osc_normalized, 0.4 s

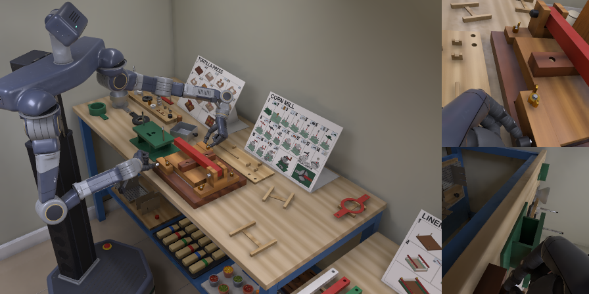R 263 161 51, 44 75 -50, -86 51 1, 0, tips 11 45 119, 20 52 126, 6 45 64, -10 42 57, -22 41 52. L 419 407 56, -52 -51 -68, -83 50 26, 8, tips 16 -30 124, 16 -61 126, 6 -45 63, -10 -43 56, -22 -42 51. Base. Camera 1103 -1199 1172, -30 78 -54, 93 37 1

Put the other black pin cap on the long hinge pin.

[0.005, 0.001, 0.000, 0.000, 0.000, 0.000, 1.00, 0.007, 0.071, -0.024, 0.011, -0.075, -0.034, 0.000, -0.004, -0.009, 0.001, 0.006, -0.007, -0.001, 0.000, -0.009, -0.022, 0.123, 0.020, 0.000, 0.000, 0.000, 0.74, 0.000, 0.008, 0.000, -0.003, -0.027, 0.001, 0.000, 0.000, 0.008, 0.000, 0.000, 0.000, -0.001, 0.003, 0.006, 0.000, 0.000, 0.000]
